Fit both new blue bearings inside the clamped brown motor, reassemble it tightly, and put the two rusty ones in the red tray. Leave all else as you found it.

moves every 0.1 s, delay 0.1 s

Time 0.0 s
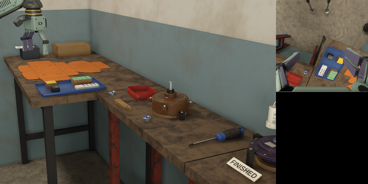C517 R395570620500600500427500569120e316552620

hold
R500498500
R500493500e500493500
R500486500e500485500
R500479500e500479500
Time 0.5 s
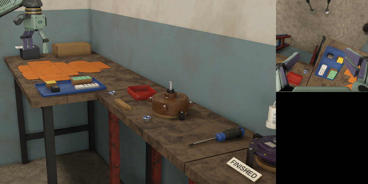C517 R395567620500600500427500569120e316551620

R500475500e501477500
R500473500e502476499
R500477500e501478499
R500480500e500480500
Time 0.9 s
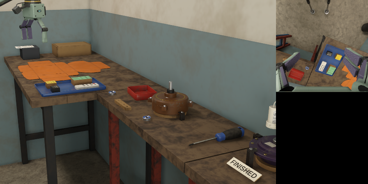C517 R395557620500600500427500569120e316541619

R500481500e500480501
R500480500e500480500
R500480500e500480500
R500480500e500480500
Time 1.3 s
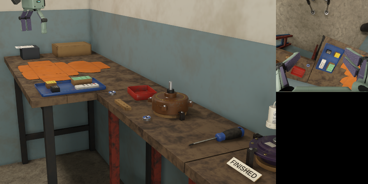C517 R395548620500600500427500569120e316532619

R500480500e500480500
R500482500e500481500
R500485500e499482501
R500489500e498485501
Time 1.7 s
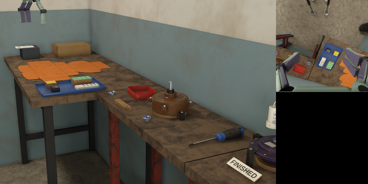C517 R395540620500600500427500569120e316524619

hold
hold
hold
hold
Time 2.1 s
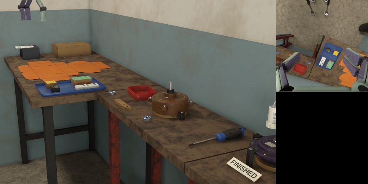C517 R395538620500600500427500569120e316520620

hold
B501499500
B504496500
B509490500
B515482500
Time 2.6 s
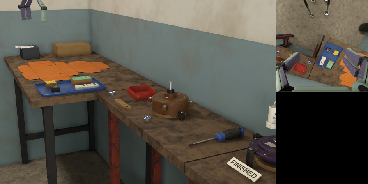C517 R396538620500600500427500569120e317520620

B522475500
B526470500
B530466500
B533464500
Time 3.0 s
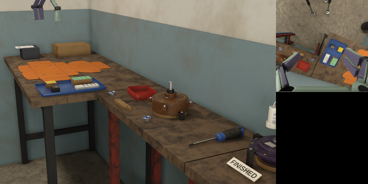C517 R412538619500600500427500569120e330520619

B535462500
B536460500
B535459500
B535460500
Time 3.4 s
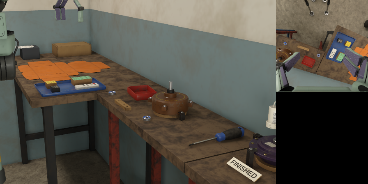C517 R434538619500600500427500569120e352520619

B533463500
B529468500
B524472500
B520477500
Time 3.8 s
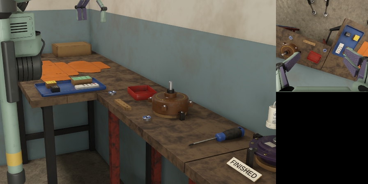C517 R455538618500600500427500569120e373520618

B515483500
B509490500
hold
hold
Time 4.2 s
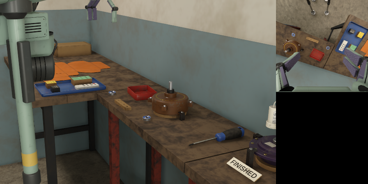C517 R464538618500600500427500569120e384520617

hold
hold
hold
hold
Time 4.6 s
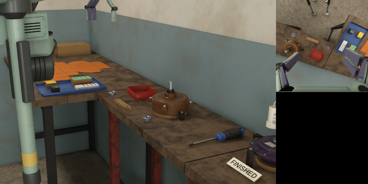C517 R463538618500600500427500569120e384520617

R501501499500499500460
R510506495500494500460
R520512491500489500460
R530517487500484500460
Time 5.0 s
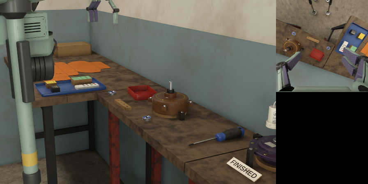C517 R466539616500600500423500564110e385519617

R535520484500480500460e525496506
R539523481500477500460e533505513
R541525481500476499460e537508514
R542525481500476499466e540510513
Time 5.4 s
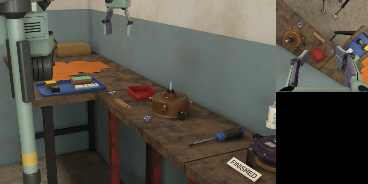C517 R481549609499600500408499538075e395518620

R541524481500476499500e542513512
R542525480500476499500e543511508
R542525481500476499500e543510505
R542524481500476499500e543510502
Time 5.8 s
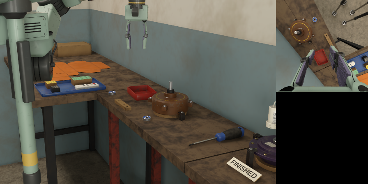C517 R499559601499600500400499504046e413522624

R541524481500476499500e544514501
R540524481500477499500e543515499
R538523482500478499500e538509495
R534520485500484499500
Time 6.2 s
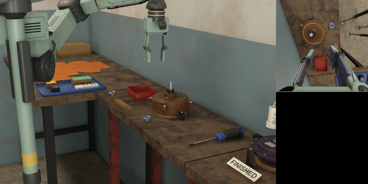C517 R517570593499600500405499469046e433527625

R529516487500491499500
R522512490500496499500
R517509493
R509505497
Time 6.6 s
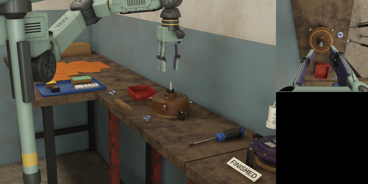C517 R529576588500600500410500457046e445529622

hold
hold
hold
R499509497
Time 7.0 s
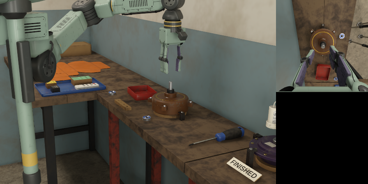C517 R530577587500600500410500457046e447529621

R499519495
R499526496
R499529498
R499527499
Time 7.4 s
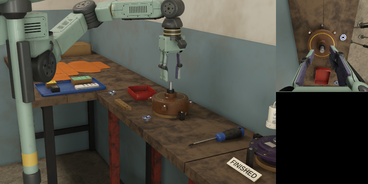C517 R530586586500600500410500457046e447532622

R500523500
R500517500
R500513500
R500507500
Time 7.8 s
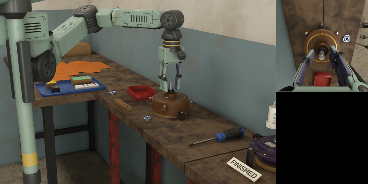C517 R529595586500600500410500457046e448537624

hold
hold
R500499500500500500460
R500500500500500500460
R500500500500500500460
